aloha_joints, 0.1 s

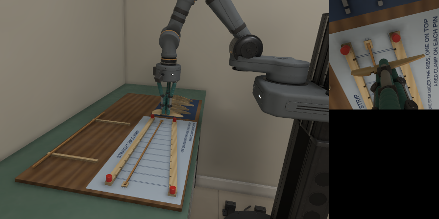R joints 12 -21 30 129 -7 23 63, 501 8 876, 1 0 -100, -87 -50 0, 8. Torso joints 770. Base. Camera 331 940 1224, 18 -92 -34, -98 -20 4
[0.216, -0.363, 0.529, 2.260, -0.115, 0.400, 1.105, 0.06, 0.770, 0.000, 0.000, 0.000]

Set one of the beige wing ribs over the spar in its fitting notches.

[0.111, -0.381, 0.538, 2.239, -0.110, 0.414, 1.216, 0.05, 0.770, 0.000, 0.000, 0.000]
